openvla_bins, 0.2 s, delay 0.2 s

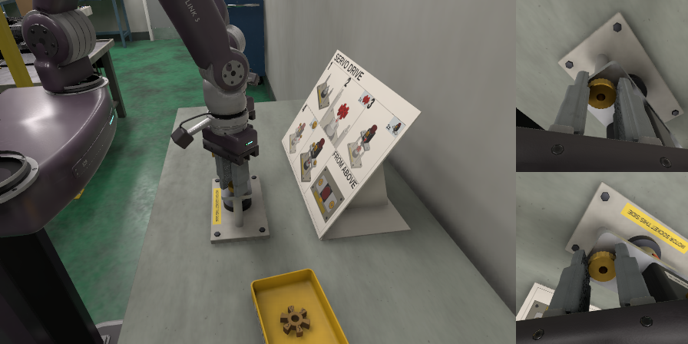R -47 25 638, 3 84 55, -74 -35 58, 28. L -54 -59 764, 3 83 56, 74 36 -57, 28. Base. Camera 489, -4 -83 -55

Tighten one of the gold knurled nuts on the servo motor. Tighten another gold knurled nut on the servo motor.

130 128 127 125 57 81 106 126 128 129 125 56 80 117 128 128 128
